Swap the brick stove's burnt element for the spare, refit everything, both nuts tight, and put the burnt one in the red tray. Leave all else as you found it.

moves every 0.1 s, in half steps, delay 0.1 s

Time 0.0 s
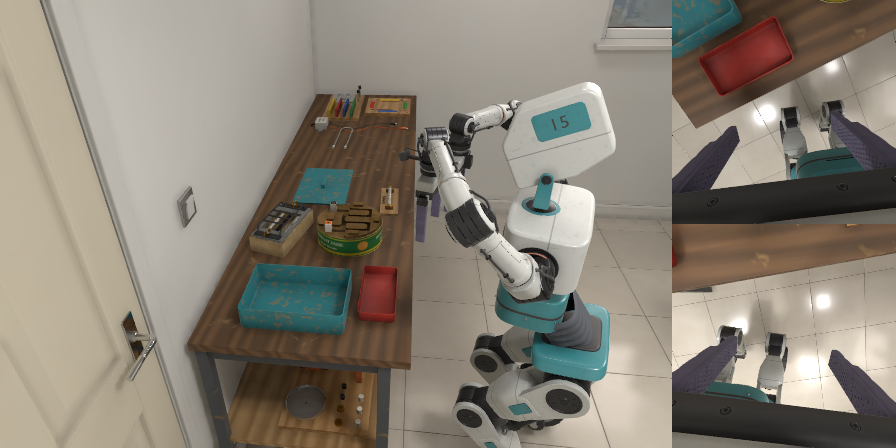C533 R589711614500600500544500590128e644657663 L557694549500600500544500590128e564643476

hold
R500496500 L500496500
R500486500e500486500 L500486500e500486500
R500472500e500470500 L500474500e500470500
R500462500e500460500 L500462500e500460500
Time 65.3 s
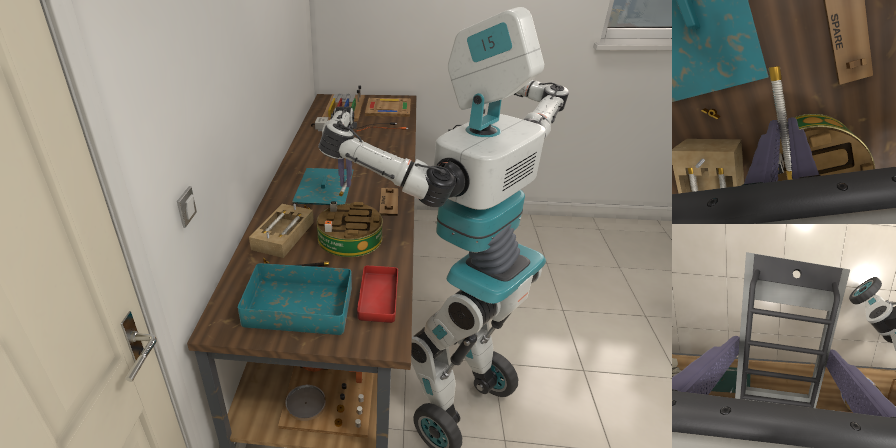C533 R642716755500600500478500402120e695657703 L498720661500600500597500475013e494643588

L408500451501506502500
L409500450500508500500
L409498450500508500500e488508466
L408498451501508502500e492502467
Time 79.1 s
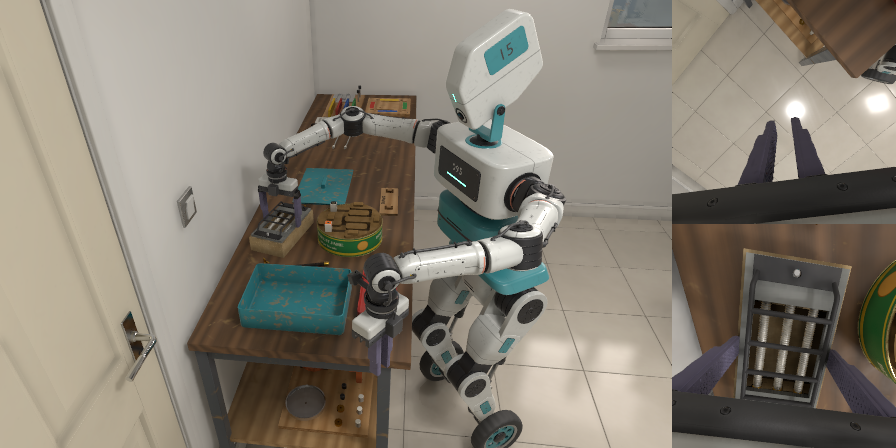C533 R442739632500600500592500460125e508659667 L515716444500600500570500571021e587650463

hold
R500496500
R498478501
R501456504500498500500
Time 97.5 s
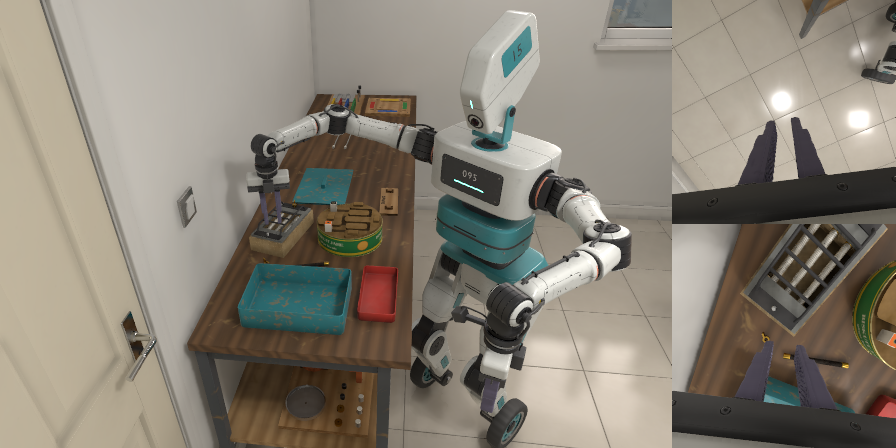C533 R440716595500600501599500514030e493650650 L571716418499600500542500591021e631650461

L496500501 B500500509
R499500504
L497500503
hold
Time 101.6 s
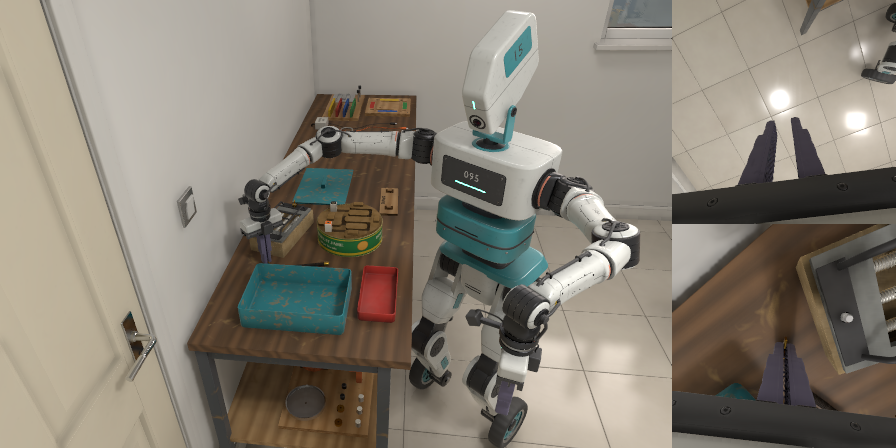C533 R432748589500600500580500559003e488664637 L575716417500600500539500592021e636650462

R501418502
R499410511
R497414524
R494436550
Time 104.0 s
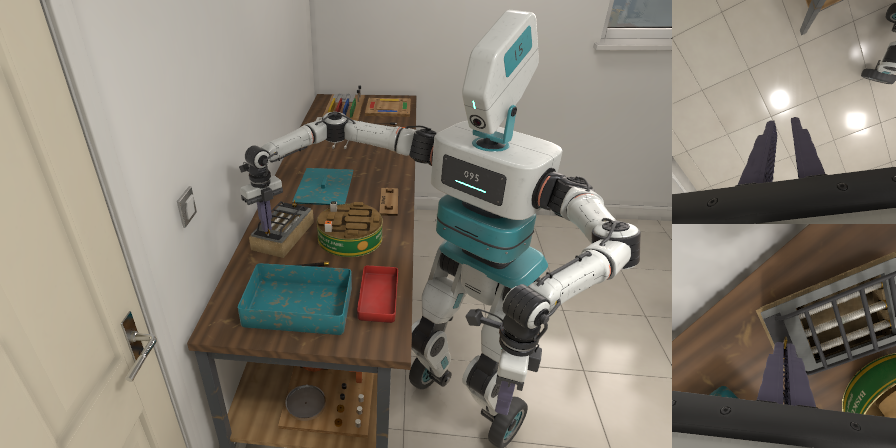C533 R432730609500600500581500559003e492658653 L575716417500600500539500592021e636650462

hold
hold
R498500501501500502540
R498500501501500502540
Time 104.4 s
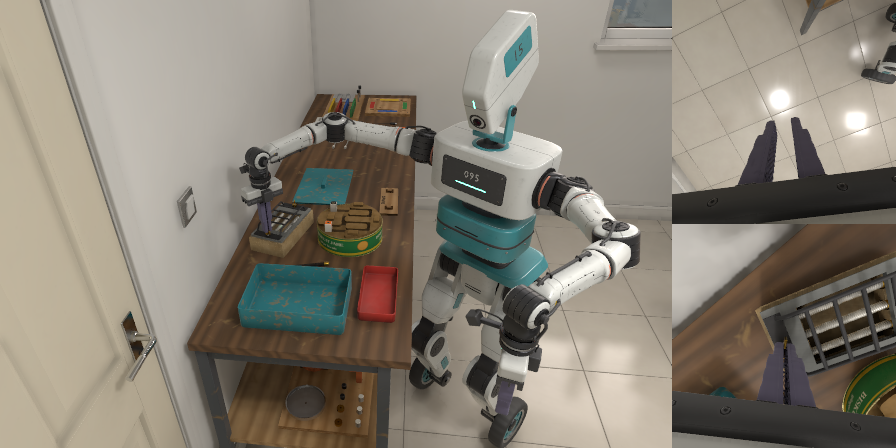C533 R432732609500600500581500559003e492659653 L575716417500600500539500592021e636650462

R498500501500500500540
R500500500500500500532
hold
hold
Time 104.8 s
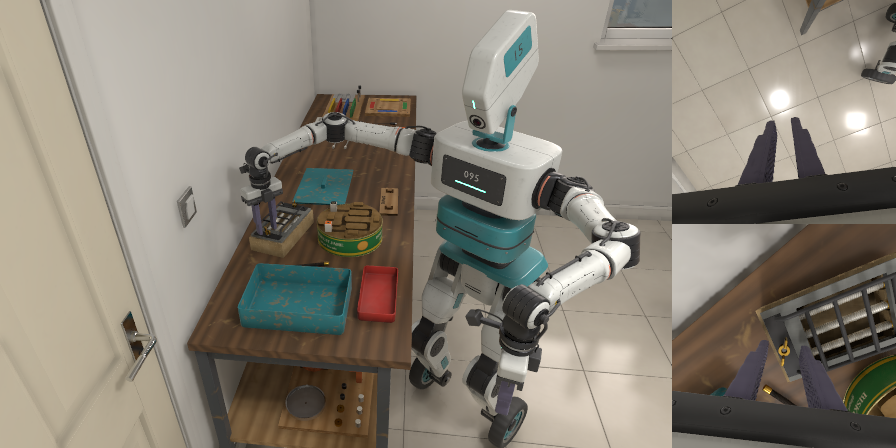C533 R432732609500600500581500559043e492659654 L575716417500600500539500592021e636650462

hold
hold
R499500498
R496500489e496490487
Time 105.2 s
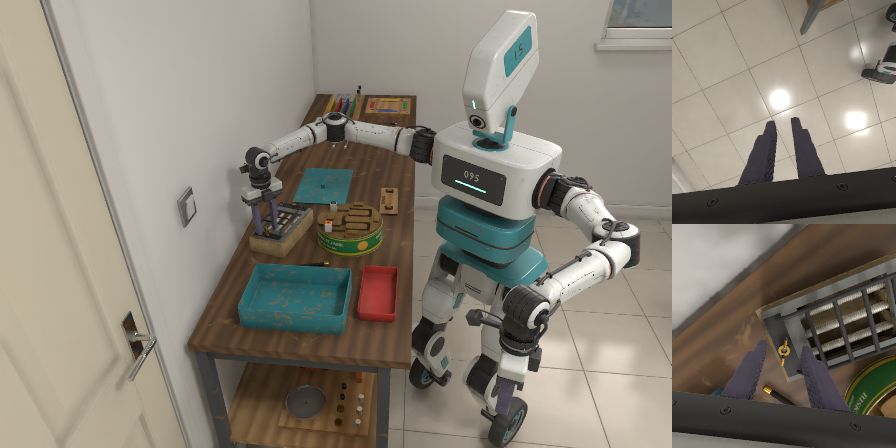C533 R432732609500600500581500559048e492659654 L575716417500600500539500592021e636650462

R492500475
R495500464
R500502458
R484500463
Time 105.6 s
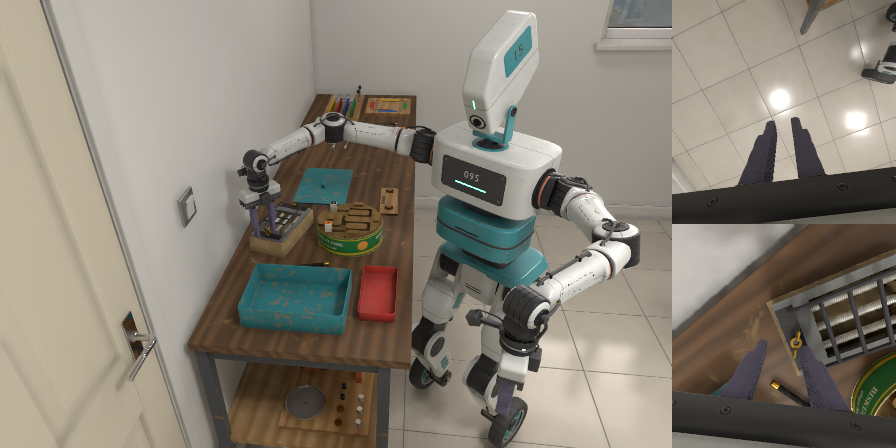C533 R431732603500600500581500559048e491657649 L575716417500600500539500592021e636650462

R463500476
R456500494
R460500521
R467500537
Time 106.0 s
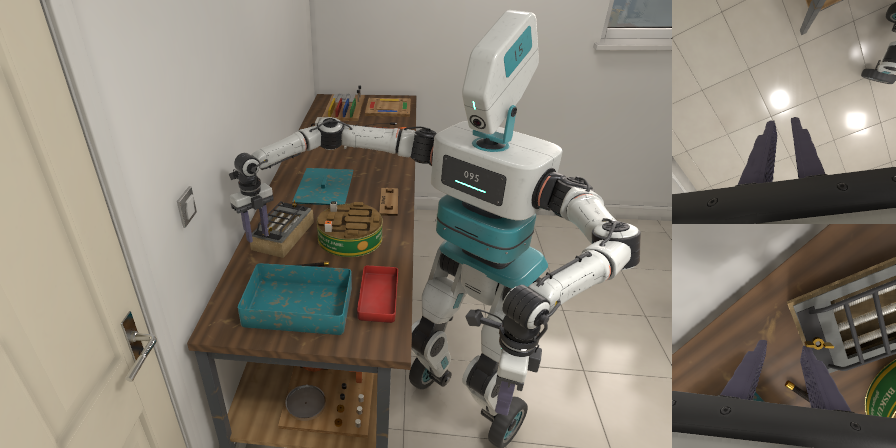C533 R424732600501600500581500559048e488658639 L575716417500600500539500592021e636650462

R476500543
R499502544
R521500540
R536500522
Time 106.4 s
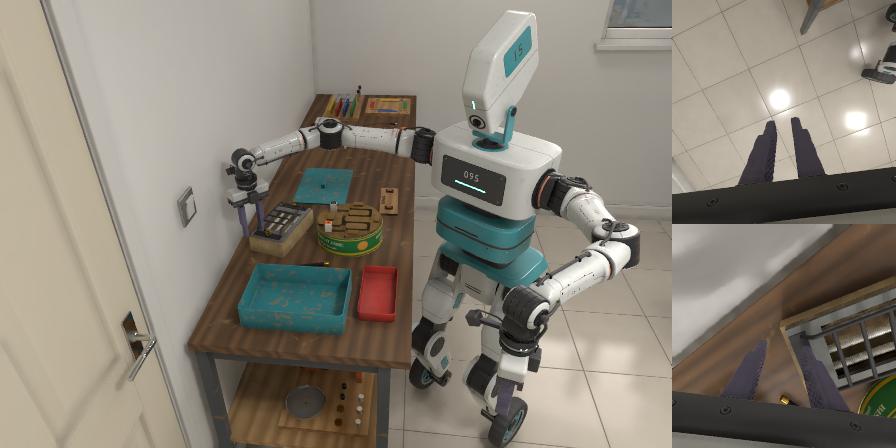C533 R422732609500600499581500559047e489659640 L575716417500600500539500592021e636650462

R547500502
R542500481
R532500467
R518500455
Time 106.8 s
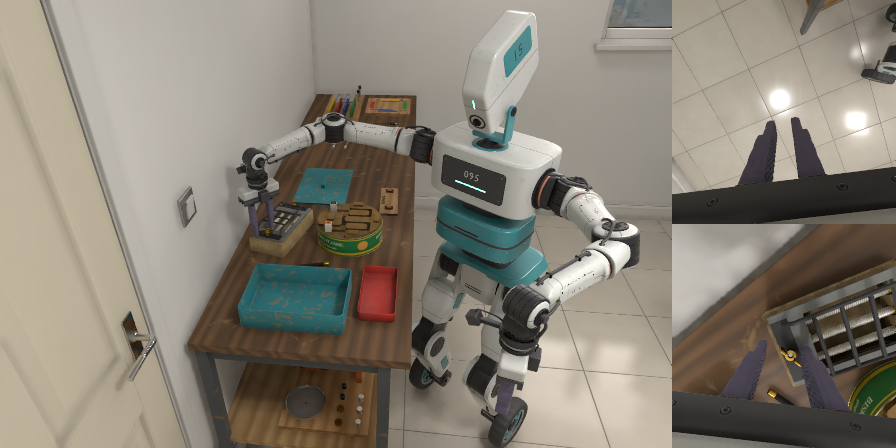C533 R430732608499600500581500559048e491658651 L575716417500600500539500592021e636650462

R502500451
R478500463
R460500479
R456500499
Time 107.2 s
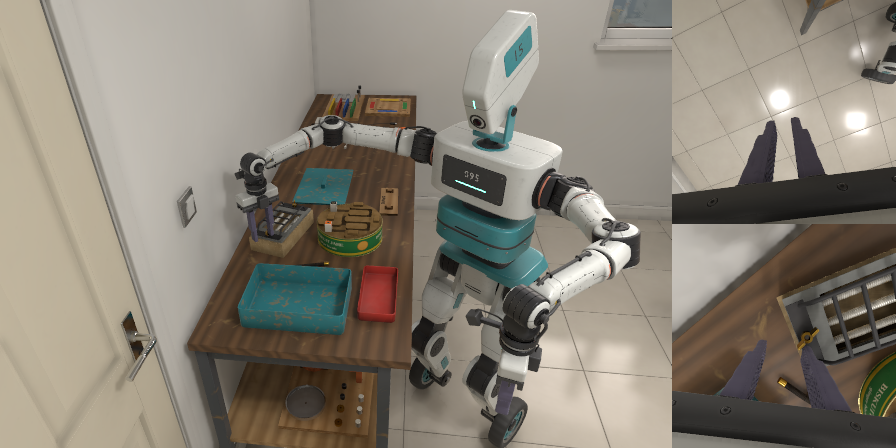C533 R428732600500600500581500559048e490658644 L575716417500600500539500592021e636650462

R461502524
R470500538
R478500544
R501502544
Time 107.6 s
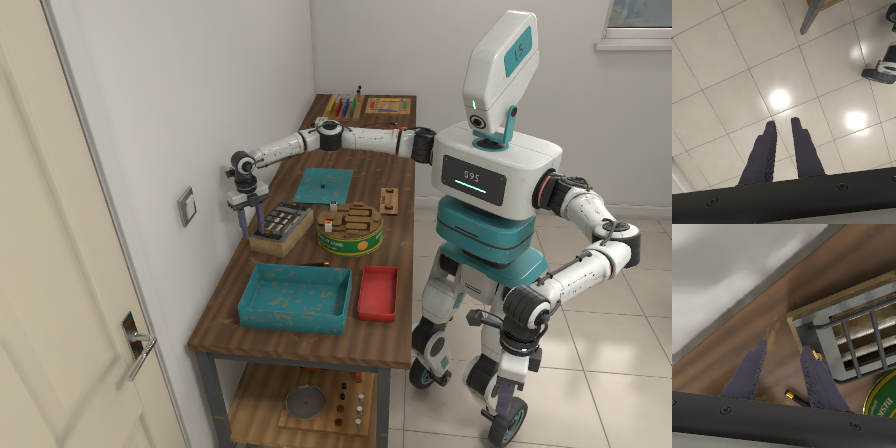C533 R421732605500600500581500559047e488659637 L575716417500600500539500592021e636650462

R524500539
R539500519e516486558
R546500499e513488542
R541500477
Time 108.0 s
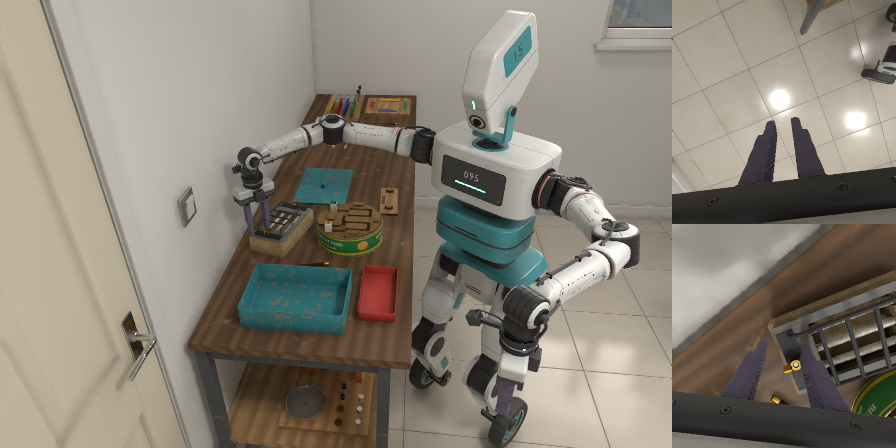C533 R426732610499600500581501559047e490658648 L575716417500600500539500592021e636650462

R529500466
R516500455
R496500453
R472500465
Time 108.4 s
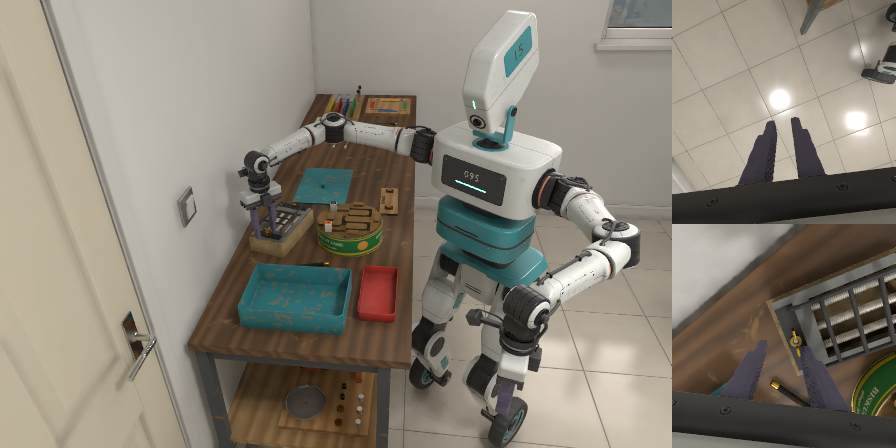C533 R431732603500600500581500559048e491657649 L575716417500600500539500592021e636650462

R457500482500500500500
R457500503
R464502526
R472500540
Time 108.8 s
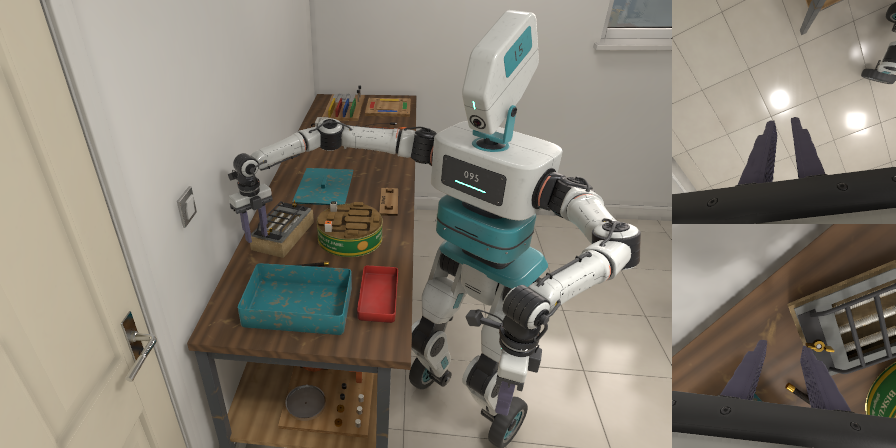C533 R424732600501600500581499559048e488658638 L575716417500600500539500592021e636650462

R483500547
R505500544
R528500535
R542502514
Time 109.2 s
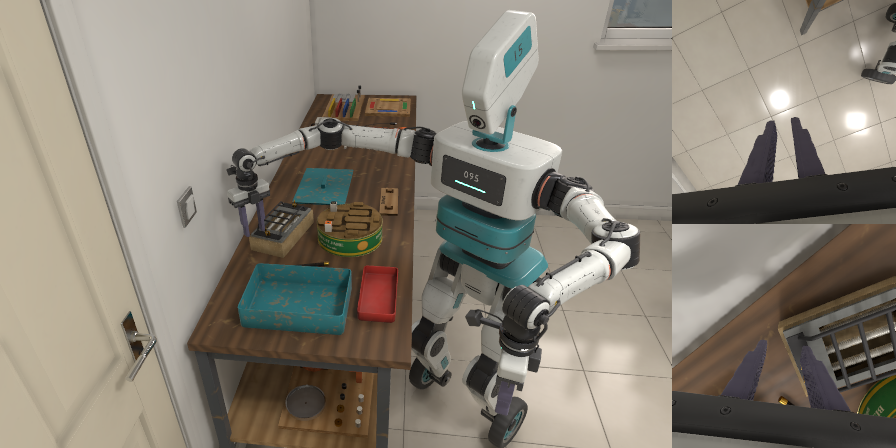C533 R422732609500600499581500559047e489659642 L575716417500600500539500592021e636650462

R546502492
R539500476
R529500464
R511500455
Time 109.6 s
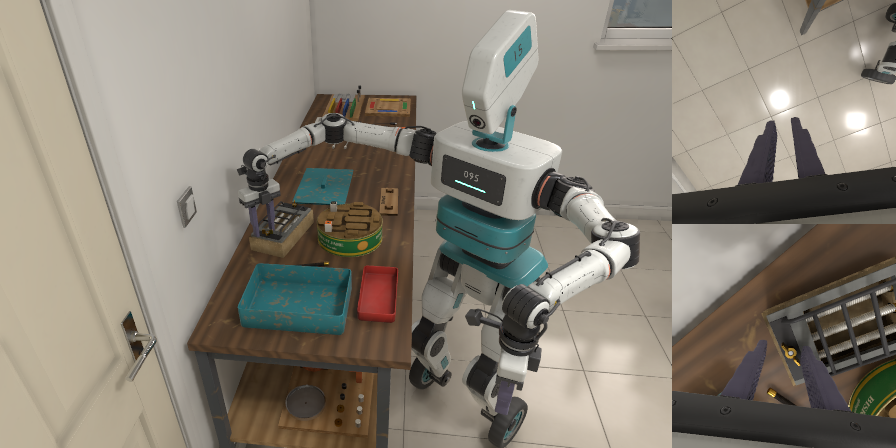C533 R430733607499600500581500559048e491658651 L575716417500600500539500592021e636650462

R492500454
R469500468
R455500484
R456500507
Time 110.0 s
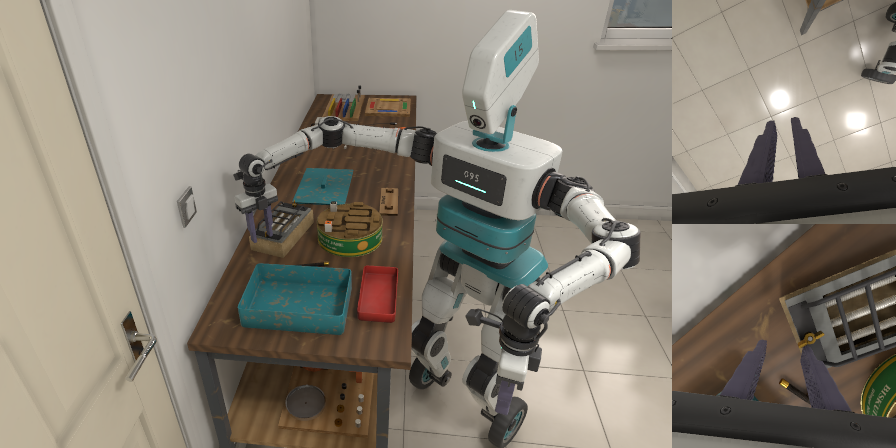C533 R427733599500600500581499559048e489658643 L575716417500600500539500592021e636650462

R467502529
R476500543
R486500548
R509502543e509490543
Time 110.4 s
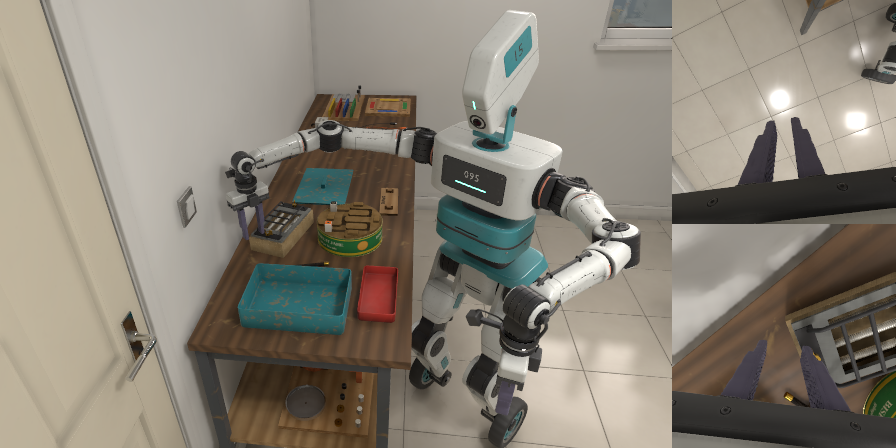C533 R421733606500600500581500559047e488660638 L575716417500600500539500592021e636650462

R531500532
R543500512
R544500487
R535500470
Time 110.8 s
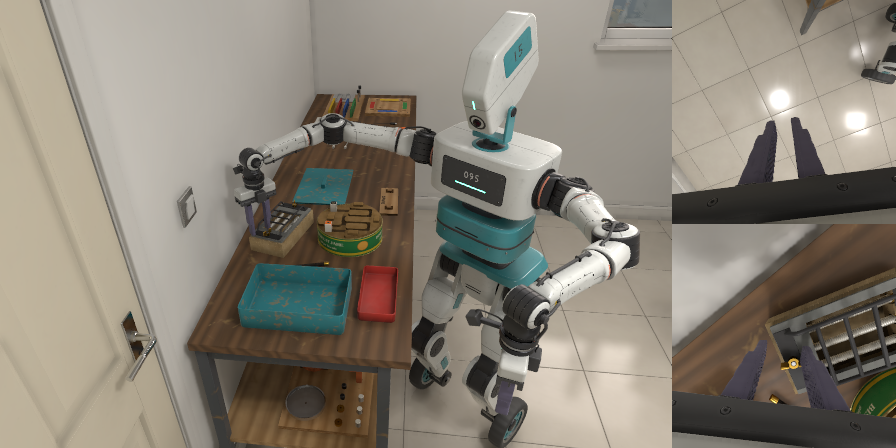C533 R427733610499600500581501559047e491658649 L575716417500600500539500592021e636650462

R527500467
R517500493
R505500524
R501502525
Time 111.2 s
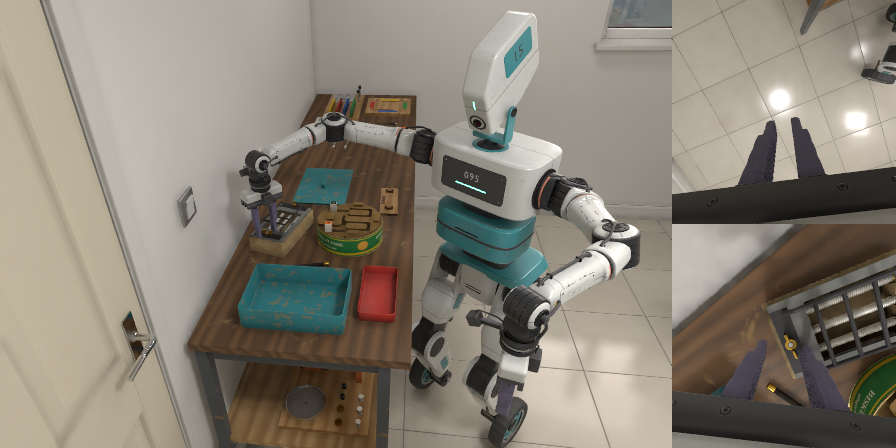C533 R432733607500600500581500559048e492658651 L575716417500600500539500592021e636650462

R500500508
hold
R500500500500500500460
R500500500500500500460
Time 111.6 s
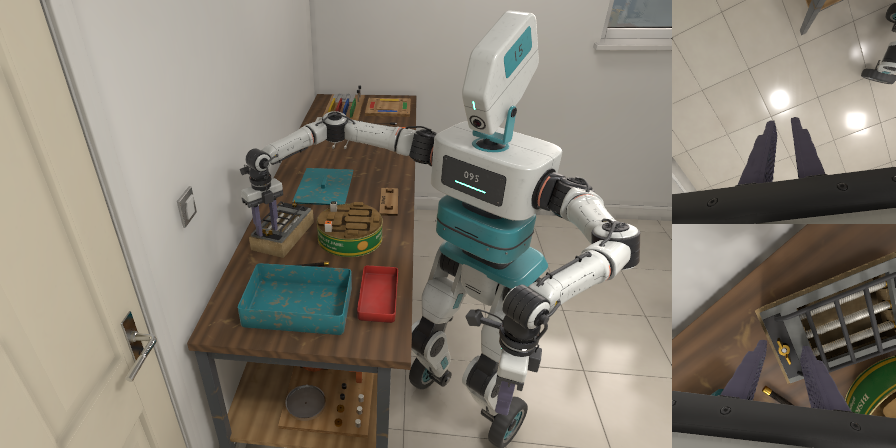C533 R432733609500600500581500559048e492658653 L575716417500600500539500592021e636650462

R500500500500500500460
hold
R500500500500500500460
R500500500500500500479
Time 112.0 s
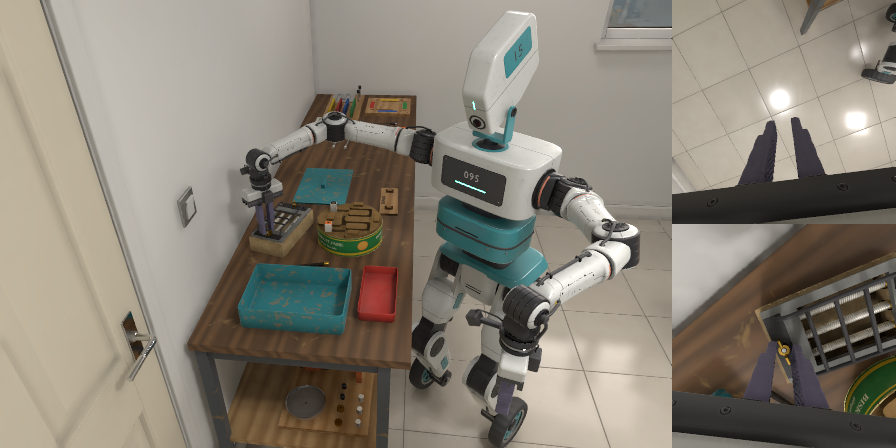C533 R432733609500600500581500559010e492658653 L575716417500600500539500592021e636650462

hold
hold
hold
hold
R500500500500530500500
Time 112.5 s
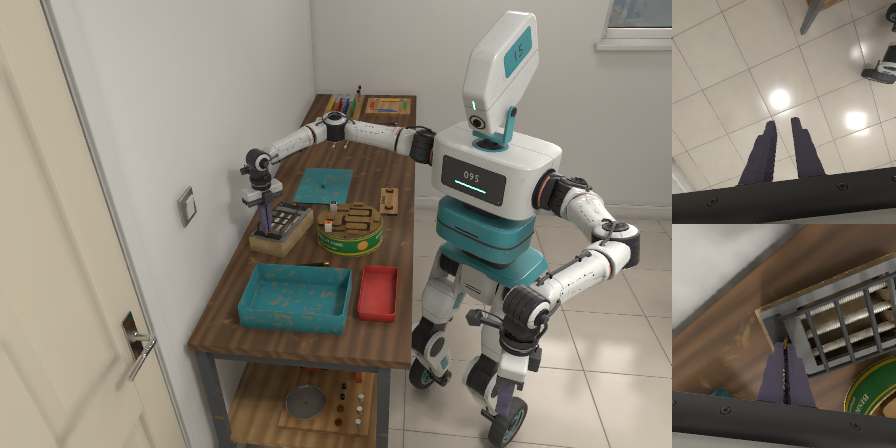C533 R432733609500600500581500559003e492658653 L575716417500600500539500592021e636650462

R500500500500562500500
R500500500500572500500
R500500500500572500500
R500500500500574500500
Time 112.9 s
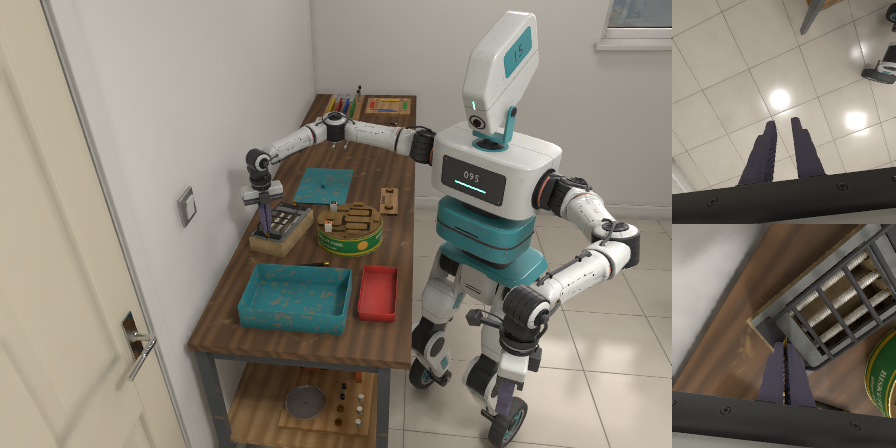C533 R432733609500600500597500526003e492658653 L575716417500600500539500592021e636650462

R500500500500572500500e499494498
R498500501500546500500
hold
hold
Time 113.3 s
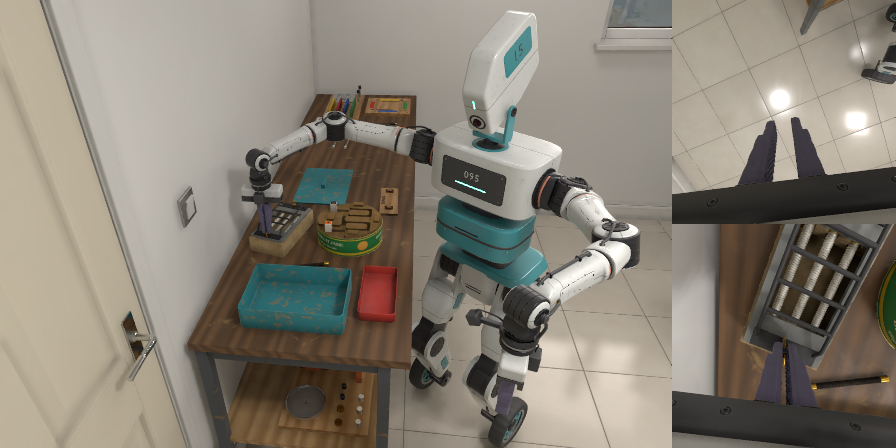C533 R432733609500600500598500482006e492657653 L575716417500600500539500592021e636650462

R500500500500506500524
hold
hold
hold
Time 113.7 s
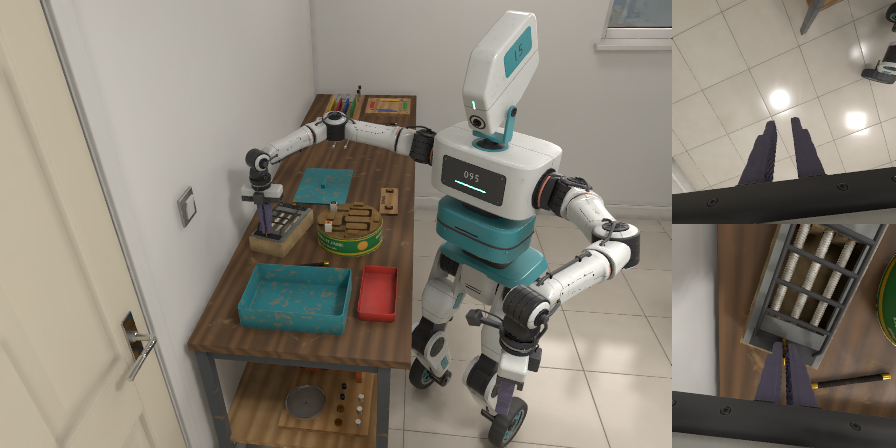C533 R432733609500600500598500481007e492658653 L575716417500600500539500592021e636650462

hold
hold
R500496500
R501478498500502500500
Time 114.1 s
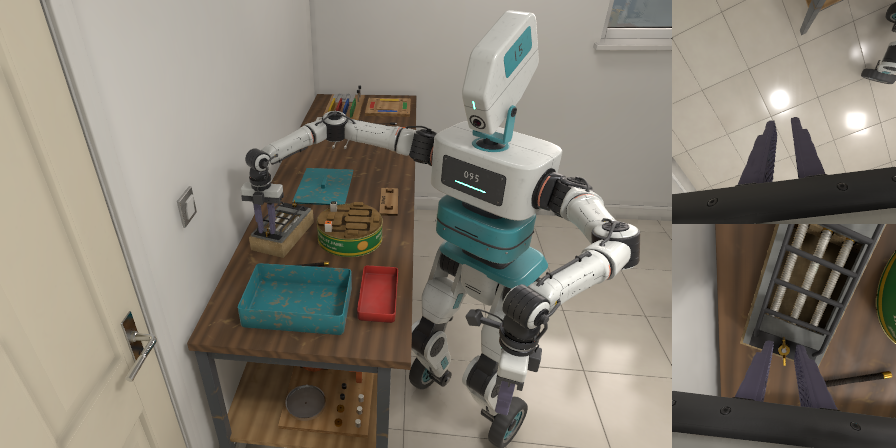C533 R432733609500600500598500479030e492658653 L575716417500600500539500592021e636650462

R506458494500508500500
R527454479500530500497
R547460463500554500500
R559476453500566500500
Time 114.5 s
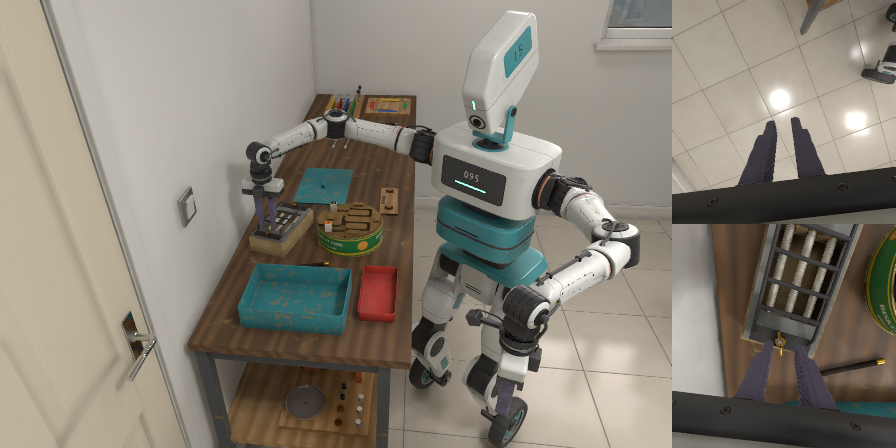C533 R435726607500600500595500468030e493655654 L575716417500600500539500592021e636650462

R563494452500570500500
R563500452499570498500e502490501
R560500450499572498500
R562504450499572498500
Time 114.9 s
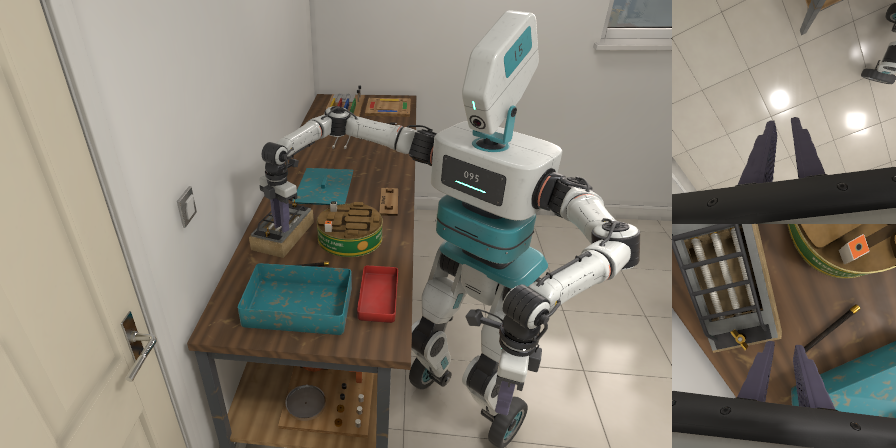C533 R448723596499600500567501425027e494654656 L575716417500600500539500592021e636650462

R561512452499570498500
R550538459500558500500
R537564470500544500500
R521564485499526498500
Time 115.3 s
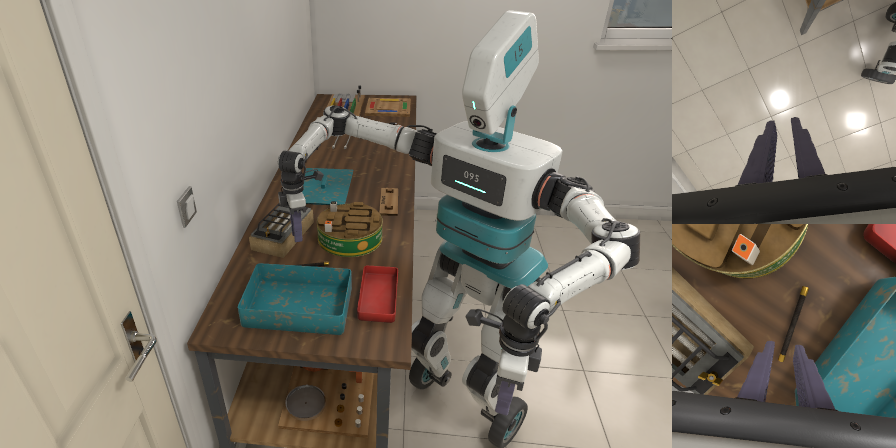C533 R461726586499600501522501402027e493653653 L575716417500600500539500592021e636650462

R507548496
R502524499
R500506500
hold
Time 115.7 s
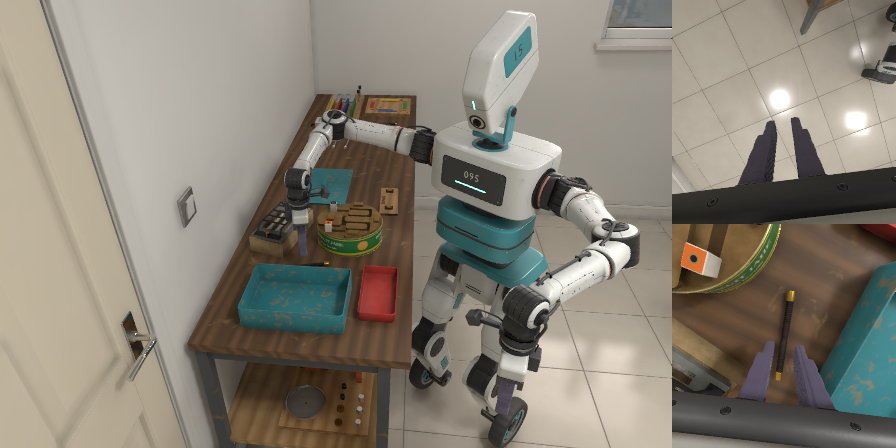C533 R464737584500600501511501401027e492656652 L575716417500600500539500592021e636650462

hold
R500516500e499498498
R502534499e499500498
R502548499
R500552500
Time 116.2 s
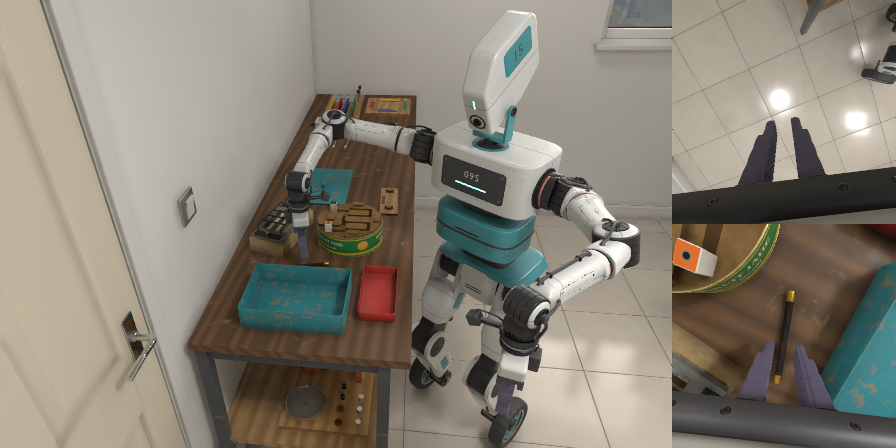C533 R464741584500600500511500401027e492656651 L575716417500600500539500592021e636650462

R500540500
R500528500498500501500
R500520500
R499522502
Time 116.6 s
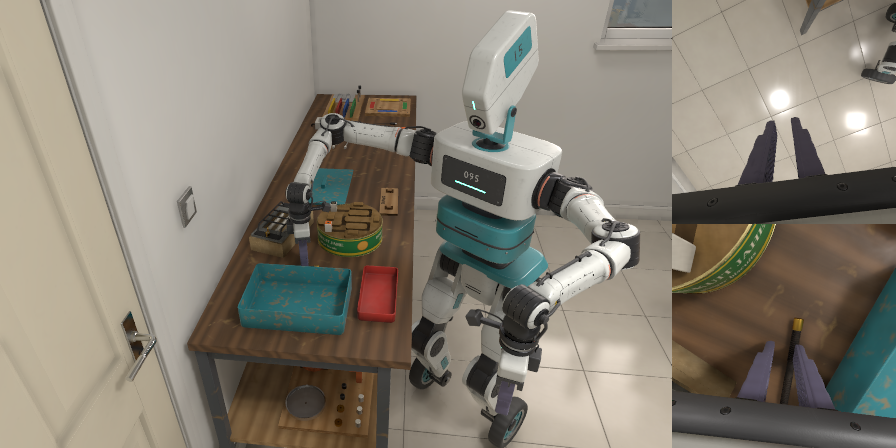C533 R464749584500600500511500401027e491659650 L575716417500600500539500592021e636650462

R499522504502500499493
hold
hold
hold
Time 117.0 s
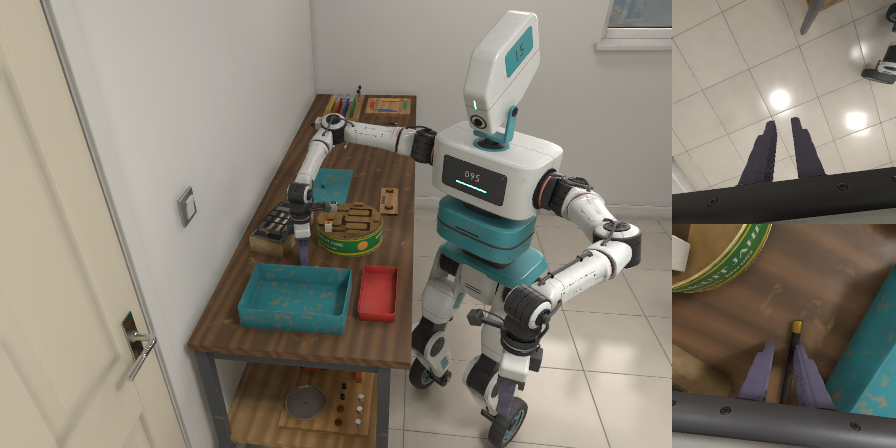C533 R464750583500600498511498401028e491659650 L575716417500600500539500592021e636650462

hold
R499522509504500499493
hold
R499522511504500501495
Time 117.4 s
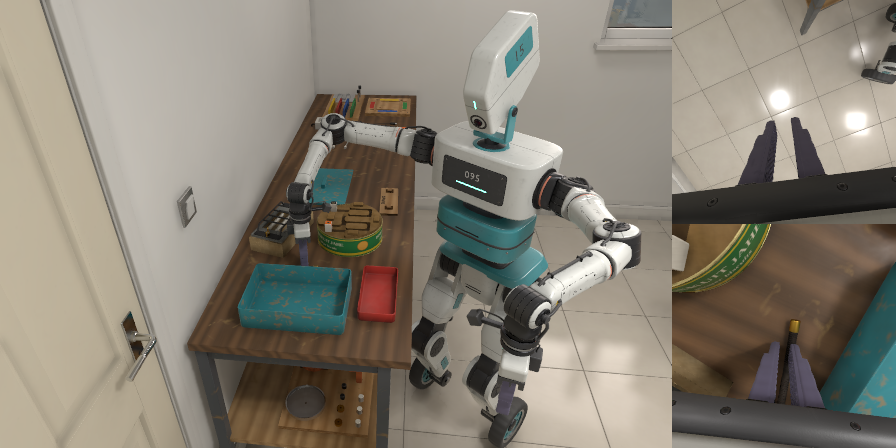C533 R464750583500600498511498401014e491659650 L575716417500600500539500592021e636650462

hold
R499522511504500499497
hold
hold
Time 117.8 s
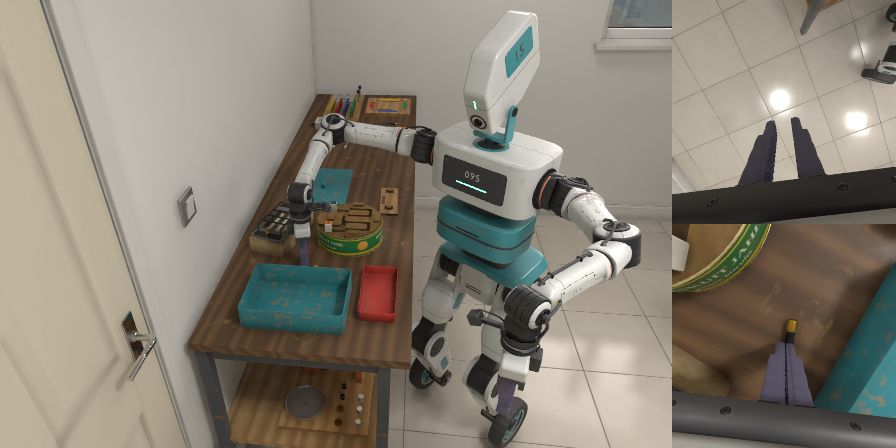C533 R464749583500600498511498401000e491659650 L575716417500600500539500592021e636650462

hold
hold
R500502508
R496482507504500499534
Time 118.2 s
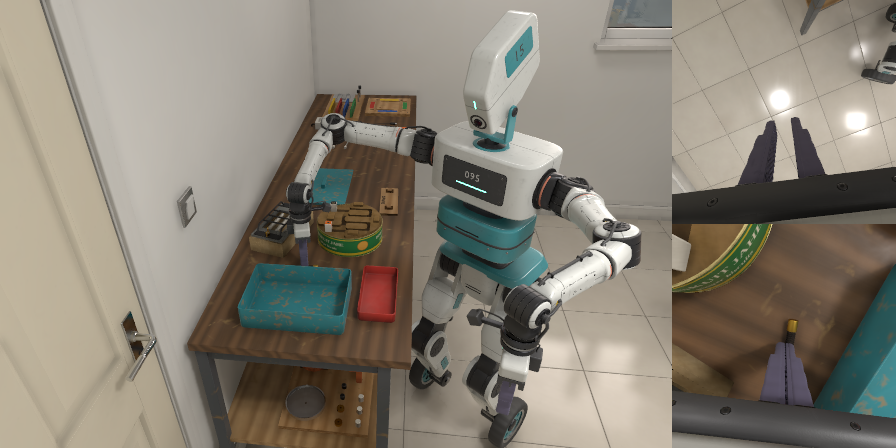C533 R464749583500600498511498401000e491659650 L575716417500600500539500592021e636650462

R482464495
R466458485
R459472483
R462486485
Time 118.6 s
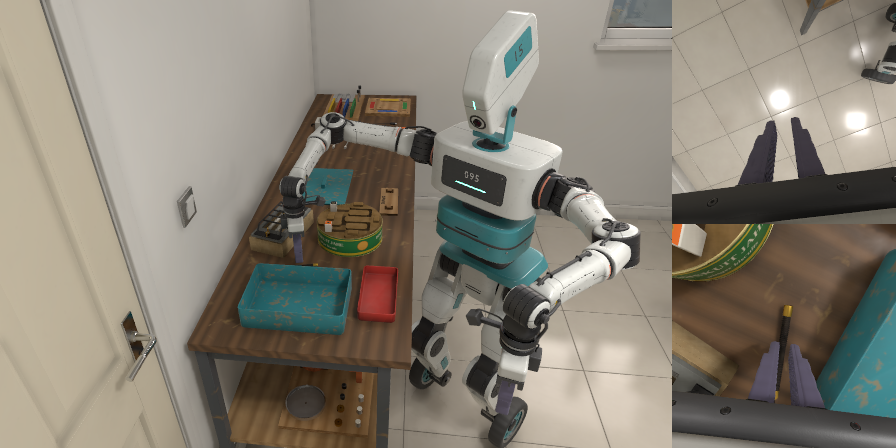C533 R459743582500600500511500401025e491657648 L575716417500600500539500592021e636650462

R479494492
R493498498
hold
hold
R499520504
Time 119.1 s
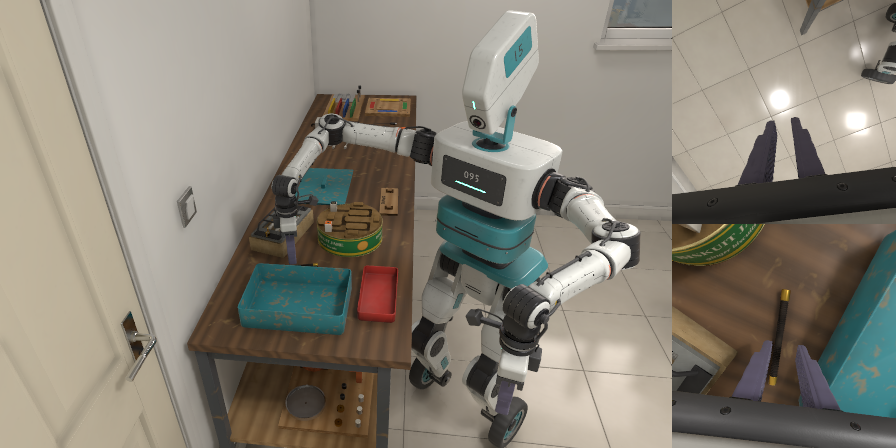C533 R455741581501600500511500401034e490657644 L575716417500600500539500592021e636650462

R501538510501502502500
R502540512
R500532508e501502502
R500528506
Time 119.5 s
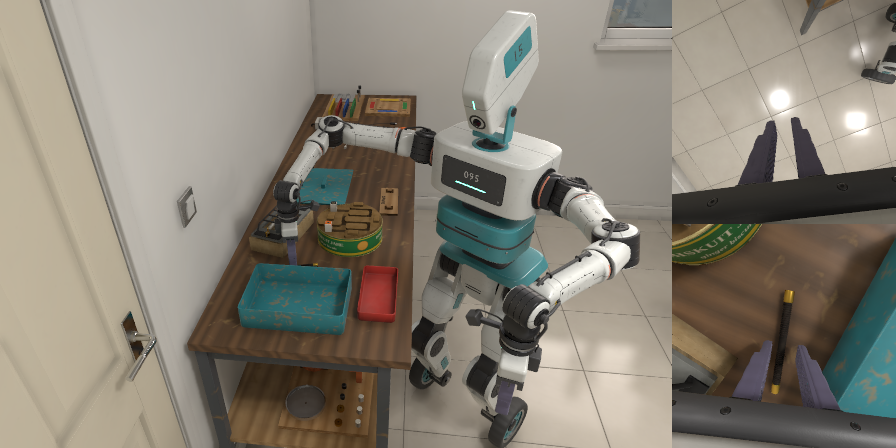C533 R455748582500600500510500401034e490659645 L575716417500600500539500592021e636650462

R500522500
R500514500
hold
hold
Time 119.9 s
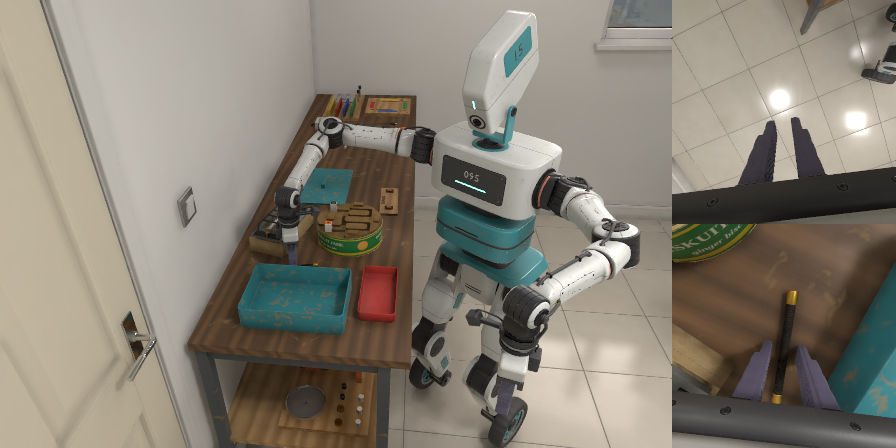C533 R455752583500600500510500401034e489660644 L575716417500600500539500592021e636650462

R500500500500500500493
hold
hold
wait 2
R500500500500500500493
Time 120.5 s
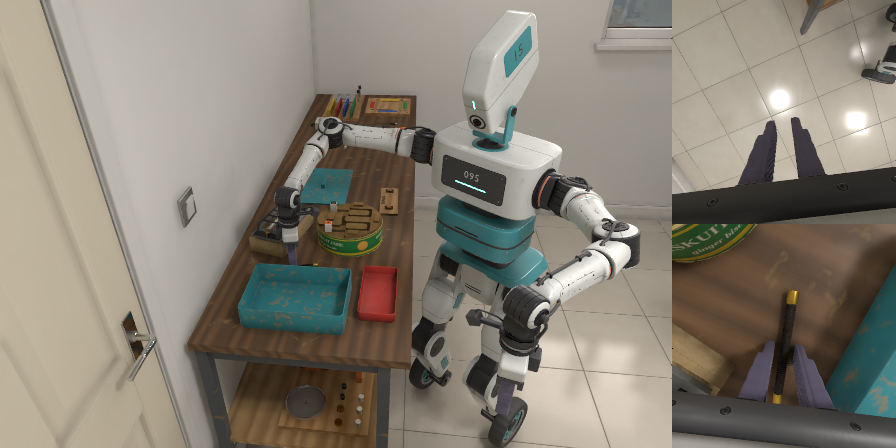C533 R455752583500600500510500401027e489660644 L575716417500600500539500592021e636650462

hold
R500500500500500500493
hold
R500500500500500500495
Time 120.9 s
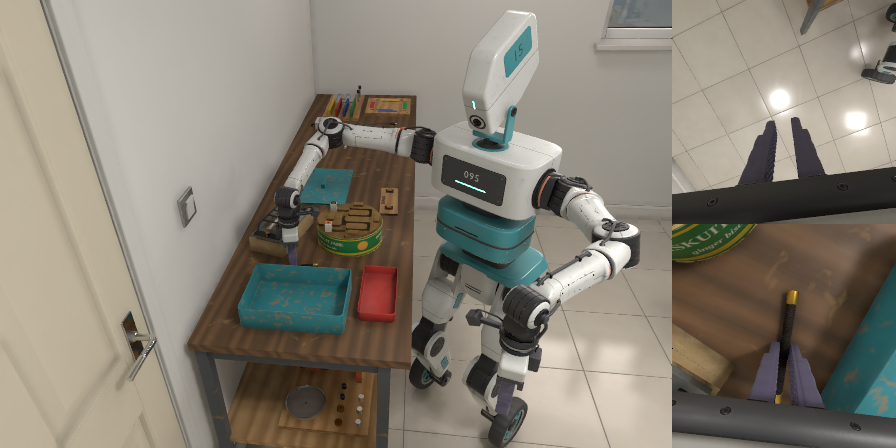C533 R455752583500600500510500401013e489660644 L575716417500600500539500592021e636650462

hold
R500500500500500500495
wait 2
R500480500
R500456500
R500428500
R502410499500498500500
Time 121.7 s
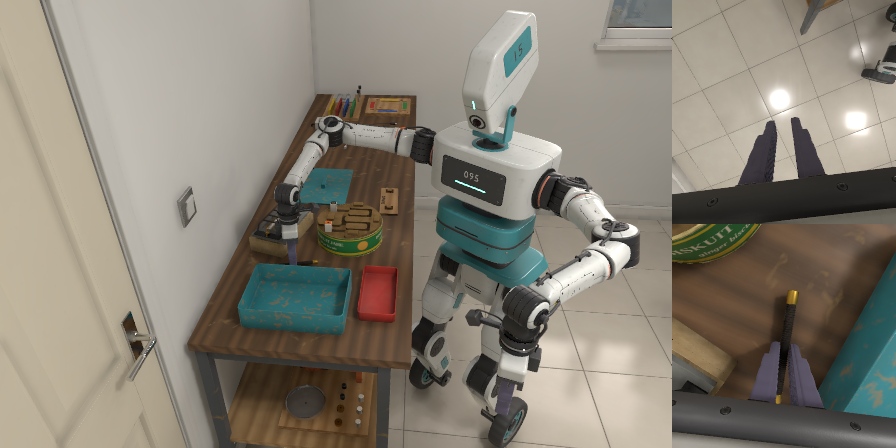C533 R455748583500600500510500401013e490658645 L575716417500600500539500592021e636650462

R509402495500494500500
R520406490502490499500
R544430474502476499500e505470496
R569458460500462500500
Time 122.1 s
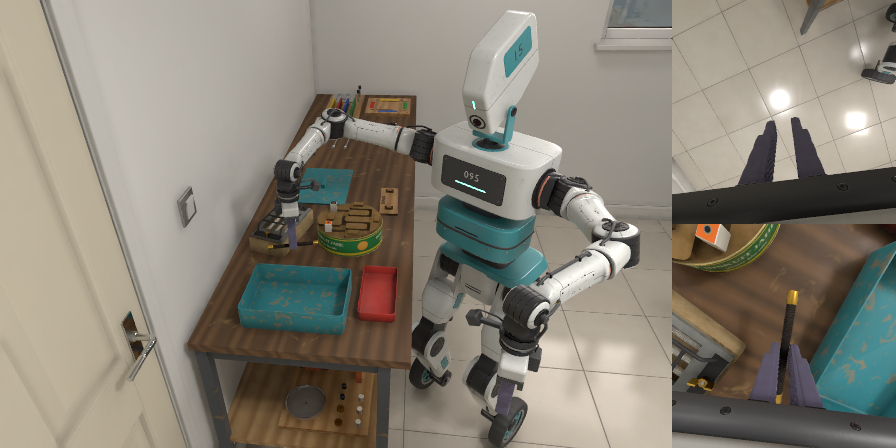C533 R457727582499600500514500401013e491653648 L575716417500600500539500592021e636650462

R582480454500454500500
R587494450501450498500
R589500450501450498500
R589502450499450498500e495486464
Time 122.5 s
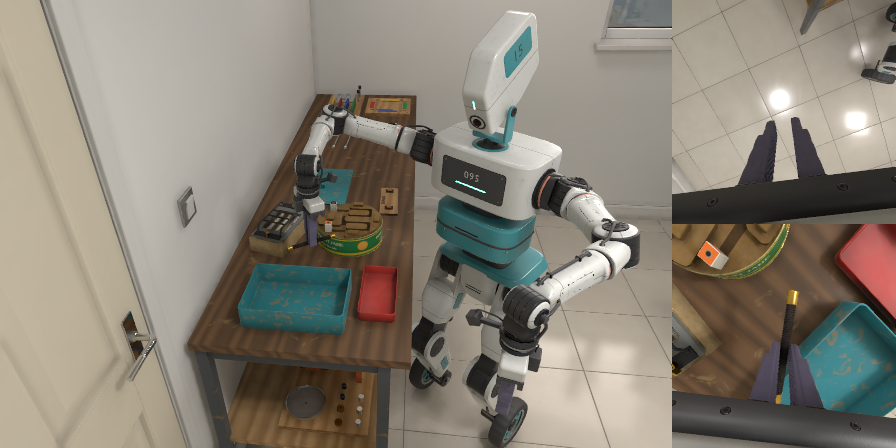C533 R474721572499600500547501412013e491649645 L575716417500600500539500592021e636650462

R589502450499450498500e495484457
R587500450499452498500e496488451
R587500450499452498500e498488444
R587500450499450498500e500486439
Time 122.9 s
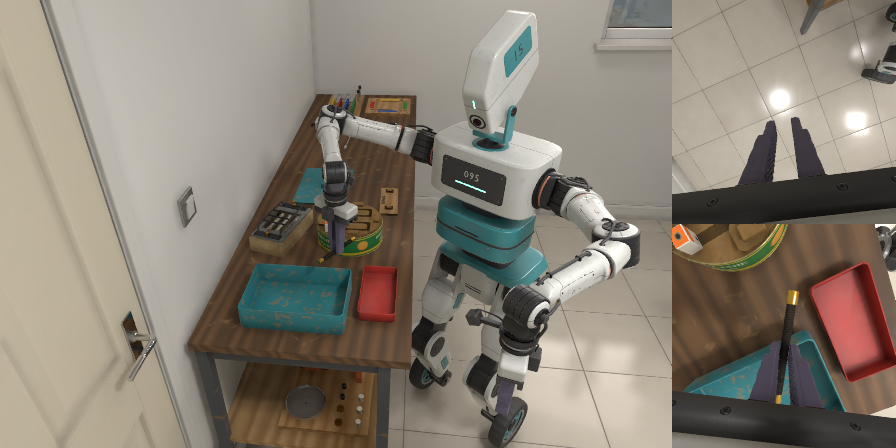C533 R494721561499600501577501436013e490646635 L575716417500600500539500592021e636650462

R589500450499450498500e503488434
R587504450499452498500e506492429
R574522456500458500500e505500434
R558540465498468499500e504512444
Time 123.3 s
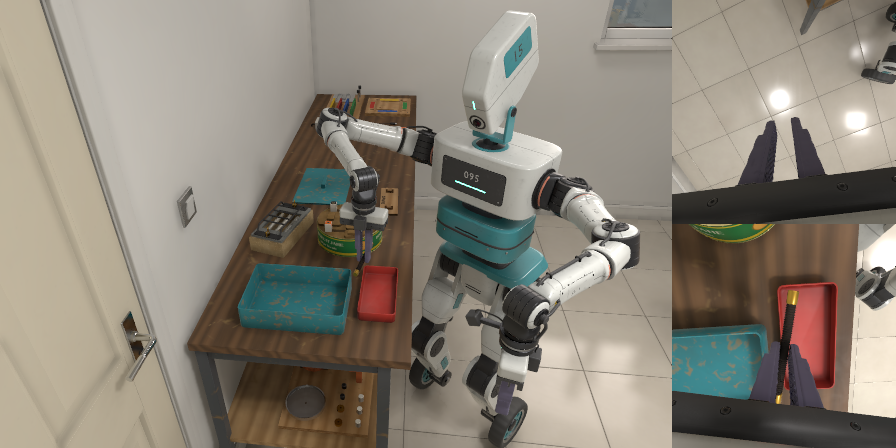C533 R513722549499600501595501469013e491643619 L575716417500600500539500592021e636650462

R534544481498482499500
R511538495500492500500
R502522499
hold
